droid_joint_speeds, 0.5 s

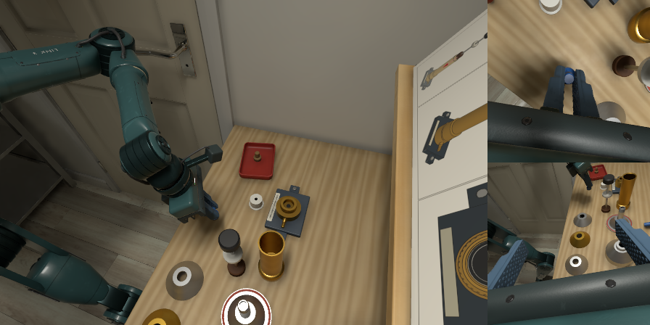R joints 49 35 -30 95 -65 88 -57, 443 -90 281, -22 88 -41, 97 26 4, 110. L joints 52 70 -67 121 -128 82 82, 424 337 85, 30 17 -94, 50 -86 0, 11. Torso joints 387. Base. Camera 625 95 591, -28 58 -77, 94 35 -7

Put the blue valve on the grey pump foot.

[0.00, 0.00, 0.00, 0.00, 0.00, 0.00, 0.00, 0.00, 0.29, -0.21, 0.06, -0.76, 0.22, -0.05, -0.63, 0.94, 0.002, 0.000, 0.000, 0.000]
